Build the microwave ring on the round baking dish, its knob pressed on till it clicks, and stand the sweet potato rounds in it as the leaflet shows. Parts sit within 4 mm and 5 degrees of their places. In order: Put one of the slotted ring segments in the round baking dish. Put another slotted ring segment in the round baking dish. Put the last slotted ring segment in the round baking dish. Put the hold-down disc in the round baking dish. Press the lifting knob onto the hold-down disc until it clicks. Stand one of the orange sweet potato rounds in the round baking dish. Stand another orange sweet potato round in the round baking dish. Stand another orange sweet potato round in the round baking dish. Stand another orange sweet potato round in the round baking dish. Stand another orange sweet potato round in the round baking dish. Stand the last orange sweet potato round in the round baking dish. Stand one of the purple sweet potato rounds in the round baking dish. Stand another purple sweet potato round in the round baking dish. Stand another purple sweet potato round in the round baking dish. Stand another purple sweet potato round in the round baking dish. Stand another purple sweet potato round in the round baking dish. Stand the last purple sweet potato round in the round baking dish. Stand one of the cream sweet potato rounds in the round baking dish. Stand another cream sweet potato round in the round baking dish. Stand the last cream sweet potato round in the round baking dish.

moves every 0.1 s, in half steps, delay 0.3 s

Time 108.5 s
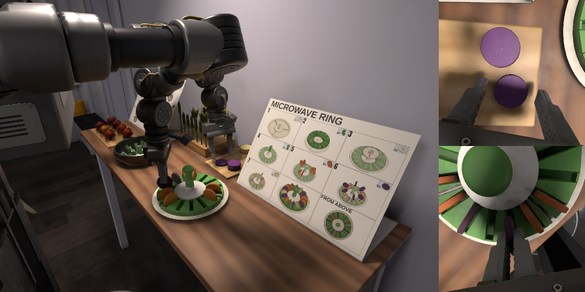C526 R457610422500600500502500400006e503513393 L502614468510597478409500458059e448514509

hold
R499512498 L499512498
R499524498 L497526499500498500500
R500528500500498500500 L498532501
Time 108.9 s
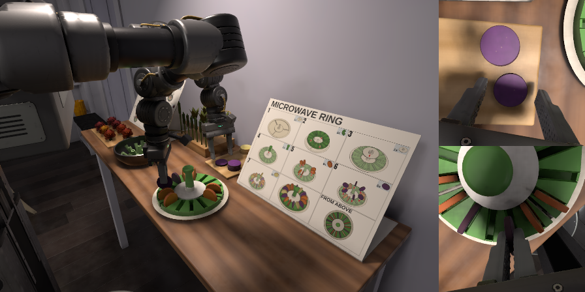C526 R457610422500600500502500400006e503513393 L501614468510597478409500458059e448514509

R503524501e498514501 L500530500
R500516500e500508500 L500518500
Re500504500 L500506500
hold
